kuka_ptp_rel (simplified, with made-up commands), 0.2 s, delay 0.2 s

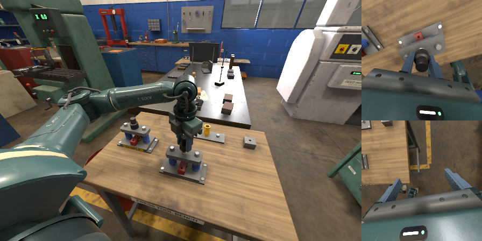R joints 73 72 -47 125 -91 92 28, 418 -279 243, 40 16 -90, 38 -92 0, 110. L joints 82 52 -74 114 -91 100 42, 412 209 142, 0 0 -100, -33 -94 0, 36. Torso joints 405. Base. Camera 106 44 490, 71 41 -57, 50 -86 0

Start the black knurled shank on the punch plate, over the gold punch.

L: PTP_REL {A1 -0.51, A2 0.07, A3 -0.25, A4 0.05, A5 -0.54, A6 -0.47, A7 -0.09}
L: GRIP(25.7)
